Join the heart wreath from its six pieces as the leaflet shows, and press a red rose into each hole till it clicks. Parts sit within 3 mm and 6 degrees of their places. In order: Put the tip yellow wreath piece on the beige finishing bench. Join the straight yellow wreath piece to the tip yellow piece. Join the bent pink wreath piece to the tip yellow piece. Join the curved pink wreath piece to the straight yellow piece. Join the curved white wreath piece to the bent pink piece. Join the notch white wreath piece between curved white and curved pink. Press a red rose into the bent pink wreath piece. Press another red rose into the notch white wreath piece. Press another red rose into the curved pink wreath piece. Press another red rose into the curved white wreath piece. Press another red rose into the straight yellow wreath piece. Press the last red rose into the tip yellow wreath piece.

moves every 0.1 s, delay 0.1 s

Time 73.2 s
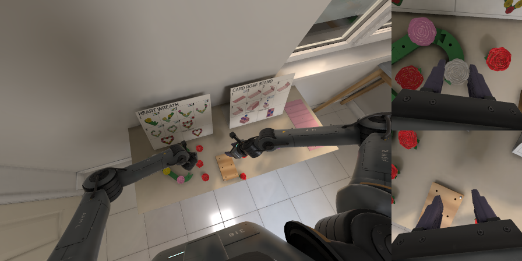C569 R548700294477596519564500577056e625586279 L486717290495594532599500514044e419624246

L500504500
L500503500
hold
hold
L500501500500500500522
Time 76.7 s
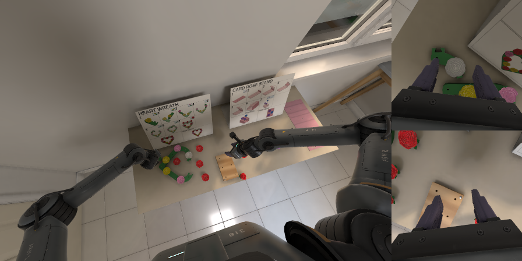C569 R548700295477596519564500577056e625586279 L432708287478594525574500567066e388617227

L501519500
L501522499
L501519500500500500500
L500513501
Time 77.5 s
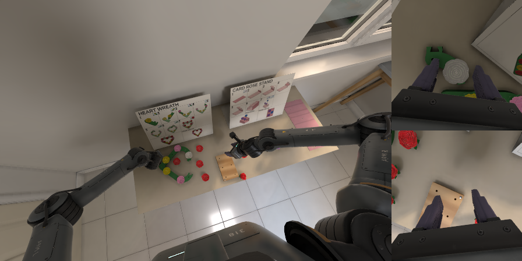C569 R548700294477596519564500577056e625586279 L432719287477594525574500568066e391620227

hold
L500500500500500500460
L500500500500500500460
L500500500500500500460
L500500500500500500460
L500500500500500500460
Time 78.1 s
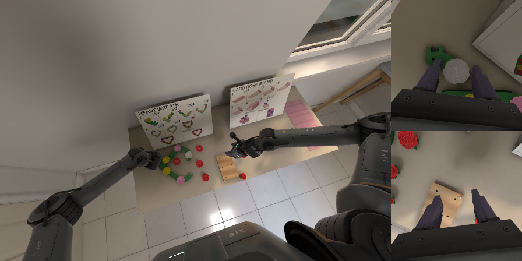C569 R548700294477596519564500577056e625586279 L432719287478594525574500568050e391620227

L500500500500500500490
L500494500500500500490
L500484500500500500490e496494503
L501477500500503500500e493491502
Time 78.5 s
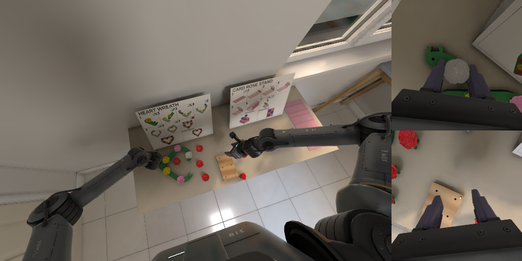C569 R548700294477596519564500577056e625586279 L432718287478594525574500568044e391620227

L503475499500510500500
L508479496499515500500
L514484492499517500500
L520490489500518500500
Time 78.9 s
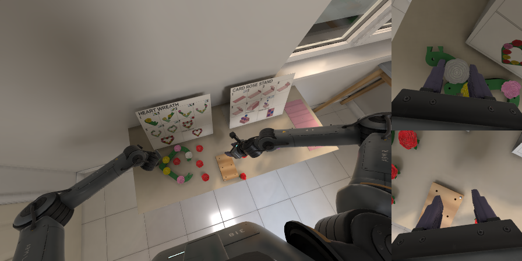C569 R548700294477595519564500577056e625586279 L433708286481594527582500557044e387615227

L523495488501518500500
L523499487500518500500
L523500487500518500500
L524500487500518500500
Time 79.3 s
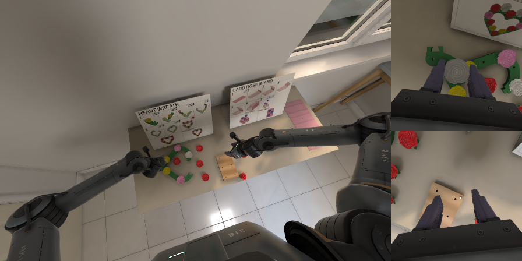C569 R548700294477596519564500577056e625586279 L443705281489594532595500532044e385613226

L524500486500518500500
L524500486500518499500
L523500486500518499500
L523500486500518500500
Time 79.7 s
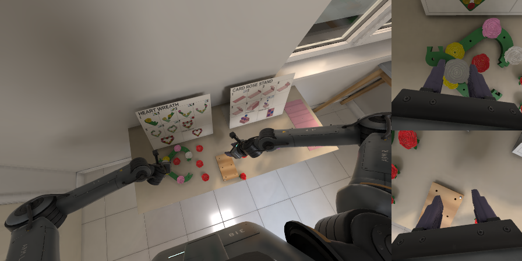C569 R548700294477596519564500577056e625586279 L454705274498594533600500504044e385613226

L524500486500518500500
L524500486500518500500
L523500486500518500500
L523500486500518500500
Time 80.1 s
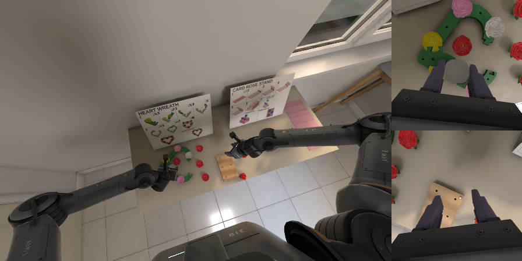C569 R548700294477596519564500577056e625586279 L464705268508594533597500476044e386613228

L523500486500518499500
L522500486500518499500
L521500486500517500500
L517499489500513500500
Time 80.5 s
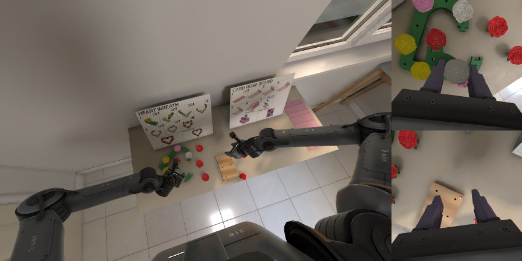C569 R548700294477596519564500577056e625586279 L474705262517594529587500450044e388613231

L510499494500506500500
L504500497499502500500
hold
hold
